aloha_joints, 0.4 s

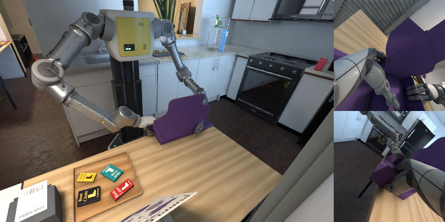R joints 49 50 -93 88 -26 21 73, 513 -87 829, 2 29 -96, 8 95 29, 13, tips 18 46 133, 24 76 134, 6 76 135, -11 77 131. L joints 6 27 -18 94 98 -37 23, 570 122 866, -3 -99 -10, -98 1 21, 104, tips 7 24 127, 26 -124 130, 6 -126 134, -13 -124 128. Torso joints 831. Base. Camera 1098 -416 1397, -69 49 -53, 55 83 5
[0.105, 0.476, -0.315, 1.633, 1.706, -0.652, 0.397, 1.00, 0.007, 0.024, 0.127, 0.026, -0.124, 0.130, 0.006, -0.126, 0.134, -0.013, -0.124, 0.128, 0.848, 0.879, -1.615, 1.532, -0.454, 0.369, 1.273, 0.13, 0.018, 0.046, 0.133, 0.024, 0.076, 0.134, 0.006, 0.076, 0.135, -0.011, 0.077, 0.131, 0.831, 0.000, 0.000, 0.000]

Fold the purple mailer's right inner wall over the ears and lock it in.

[0.100, 0.448, -0.286, 1.598, 1.756, -0.674, 0.298, 1.00, 0.008, 0.022, 0.128, 0.026, -0.123, 0.130, 0.006, -0.126, 0.134, -0.013, -0.125, 0.128, 0.846, 0.876, -1.609, 1.527, -0.448, 0.379, 1.271, 0.00, 0.020, 0.072, 0.121, 0.023, 0.064, 0.132, 0.006, 0.068, 0.133, -0.011, 0.071, 0.131, 0.831, 0.000, 0.000, 0.000]
